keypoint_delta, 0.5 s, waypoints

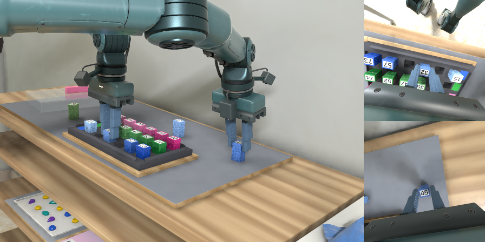R 148 304 862, 15 98 14, 71 0 -71, 30. L -145 302 884, 0 100 0, -69 0 72, 24. Base. Camera 358, 2 29 96, 100 -6 0

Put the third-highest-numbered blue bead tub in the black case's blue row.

R500499500509500491491500509 L500497500489500511510500489
